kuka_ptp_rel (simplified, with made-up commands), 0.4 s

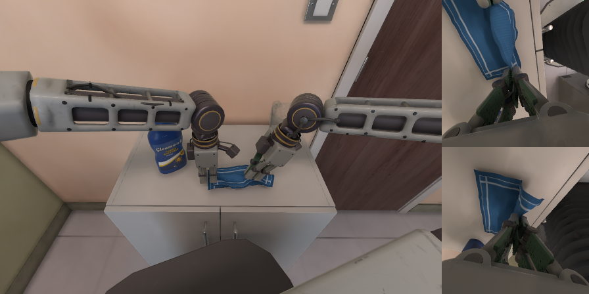R joints -33 98 26 135 -79 60 -30, 412 -245 79, 11 38 -92, -96 27 0, 2. L joints 108 6 -110 96 106 -71 159, 453 -114 70, 0 0 -100, -96 26 0, 2. Torso joints 252. Camera 103 -30 542, 68 -24 -70, -33 -94 0

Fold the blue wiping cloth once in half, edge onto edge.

R: PTP_REL {A1 0.97, A2 -0.67, A3 0.27, A4 0.52, A5 0.28, A6 1.20, A7 0.39}
R: GRIP(4.4)
L: PTP_REL {A1 0.42, A2 0.22, A3 0.51, A4 0.28, A5 0.34, A6 -0.52, A7 0.09}
L: GRIP(3.4)
